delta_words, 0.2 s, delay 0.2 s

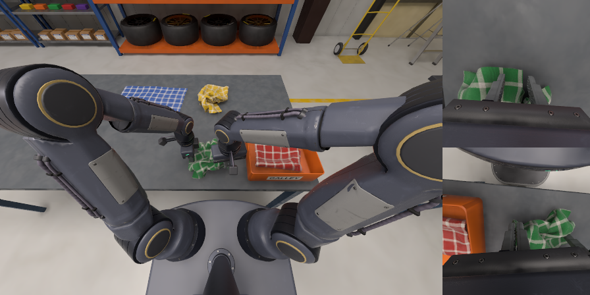R 25 522 248, 0 100 0, -98 0 -17, 3. L -138 604 334, 0 100 0, -14 0 99, 40. Base. Head 0 58. Camera 1452, 0 85 53, 100 0 0

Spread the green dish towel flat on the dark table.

R right 0 close 3 L right 1 down 14 tipaway 0 B500500500
